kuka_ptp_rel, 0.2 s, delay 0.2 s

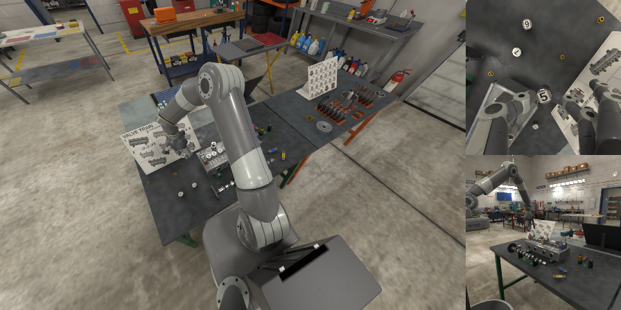R joints 7 47 30 97 -45 53 -11, 620 154 199, 1 0 -100, 82 58 1, 26, tips 0 -25 175, 30 95 176, 0 24 178, -30 94 176. Torso joints 901. Base. Head -26 55. Camera 5 125 959, 52 -25 -82, -44 -90 0

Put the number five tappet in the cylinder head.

PTP_REL {A1 5.01, A2 -2.47, A3 -0.68, A4 1.42, A5 2.23, A6 0.33, A7 -2.13}
GRIP(11.5)
